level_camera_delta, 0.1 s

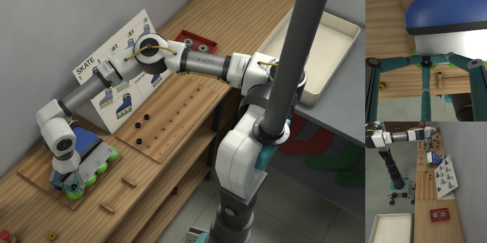R -305 1390 769, 0 100 0, 94 0 35, 16, tips 0 -14 198, 13 8 199, -12 7 199. Base. Camera 1487, 3 80 60, 100 -4 0

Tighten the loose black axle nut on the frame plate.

R500500502500574500485t500509497i485492495m515493494 B500500500
